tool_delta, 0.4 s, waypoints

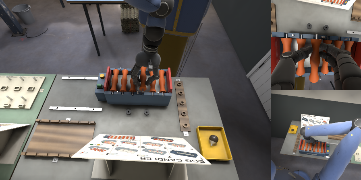R 28 599 452, -14 97 -19, -99 -13 5, 19, tips 0 -21 176, 15 20 177, -15 21 177. Base. Camera 1570, -2 83 56, 100 2 0

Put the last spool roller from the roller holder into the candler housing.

R499498502500500500485t500526488i500480492m500480492 B500500500
